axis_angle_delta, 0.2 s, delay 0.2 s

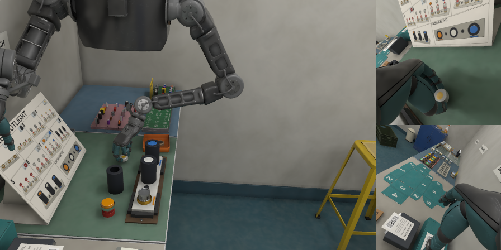R 679 -162 1163, 0 0 -100, 100 0 0, 96, tips 15 -12 123, 21 106 124, 4 106 125, -13 107 122. L 178 10 846, -1 0 -100, -82 57 0, 26, tips 15 -25 124, 24 -66 126, 6 -67 125, -10 -42 56. Base. Camera 1300 267 1626, -88 0 -48, -3 100 5

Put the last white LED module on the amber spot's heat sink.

right position: 0.0 0.0 0.0
left position: 1.7 0.7 6.3; gripper: 1.1; thumb: 0.1 -1.1 -0.3; index: -0.1 0.7 -0.2; middle: 0.0 0.3 -0.2; ring: 0.0 0.0 0.0
base: 0.0 0.0 0.0
